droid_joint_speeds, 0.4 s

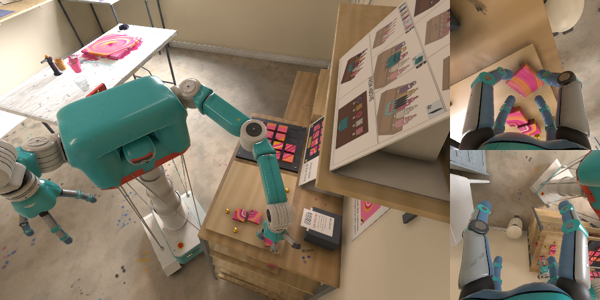R joints 99 69 -49 110 123 -115 -16, 343 -242 1268, 0 1 -100, 0 100 1, 126, tips 0 -73 123, 72 0 123, 0 72 123, -72 0 123. L joints 76 35 -80 47 -88 77 -9, 603 261 892, -1 0 -100, 81 -58 -1, 55, tips 0 34 123, 34 0 123, 0 -34 123, -34 0 123. Torso joints 488. Base. Camera 775 -26 1781, -55 33 -76, 56 83 -4

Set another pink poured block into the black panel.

[0.00, 0.00, 0.00, 0.00, 0.00, 0.00, 0.00, 0.00, 0.000, 0.000, 0.000, 0.000, 0.000, 0.000, 0.000, 0.000, 0.000, 0.000, 0.000, 0.000, -0.04, -0.05, -0.01, -0.08, -0.01, -0.04, -0.05, 0.56, 0.000, 0.000, 0.000, 0.000, 0.000, 0.000, 0.000, 0.000, 0.000, 0.000, 0.000, 0.000, 0.000, 0.000, 0.000, 0.000]
